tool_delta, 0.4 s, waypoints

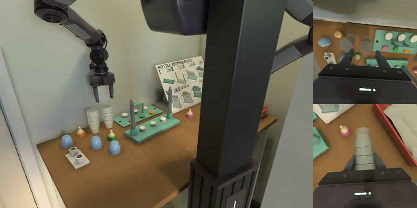R 296 476 940, -14 87 46, 97 4 22, 51. L -263 389 937, 0 100 0, 77 0 64, 67. Base. Camera 556, -1 41 91, 100 1 0

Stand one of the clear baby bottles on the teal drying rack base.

R509448485500488554490 L500500500 B500500500
